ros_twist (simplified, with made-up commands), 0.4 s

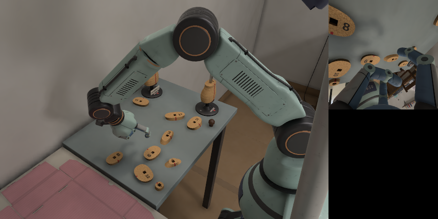R 467 55 898, -11 -49 -86, -20 -84 51, 60, tips 0 28 102, 38 21 147, -37 21 147. Base. Camera 37 634 1576, 37 -70 -61, -88 -48 1

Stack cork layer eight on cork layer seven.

twist: {linear: {x: 0.097, y: 0.225, z: -0.070}, angular: {x: 0.00, y: -0.01, z: -0.05}}
gripper: {position: 0.060}
thumb: {thumb_x: 0.000, thumb_y: 0.000, thumb_z: 0.000}
index: {index_x: 0.000, index_y: 0.000, index_z: 0.000}
middle: {middle_x: 0.000, middle_y: 0.000, middle_z: 0.000}
cmd_vel: {linear: {x: 0.000, y: 0.000}, angular: {z: 0.000}}
